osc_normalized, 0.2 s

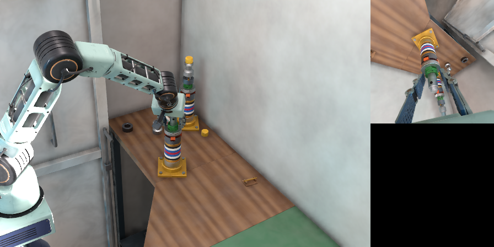R 577 57 210, 37 43 -82, -76 64 -1, 48. Base. Camera -77 -1026 1092, 45 69 -57, 85 -52 4

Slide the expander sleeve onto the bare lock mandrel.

[-0.010, -0.013, 0.007, 0.000, 0.000, 0.000, 0.31, 0.000, 0.000, 0.000]
